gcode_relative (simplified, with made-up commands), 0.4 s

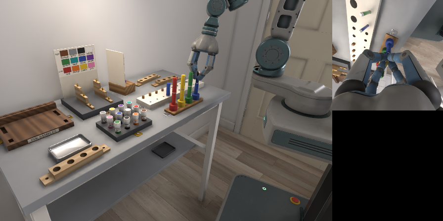R 461 46 116, 6 25 -97, -81 57 10, 6, tips 0 -13 156, 11 0 156, 0 13 157, -14 0 157. Base. Camera 173 850 408, 41 -77 -48, -87 -49 4

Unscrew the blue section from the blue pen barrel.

G91 G1 X-0.3 Y0.1 Z5.8 A0.5 B3.6 C-13.4 S12.9
M100 (thumb) 0.0 -9.5 3.2
M100 (index) 15.7 0.0 7.2
M100 (middle) 0.0 16.4 8.0
M100 (ring) -16.3 0.0 7.2
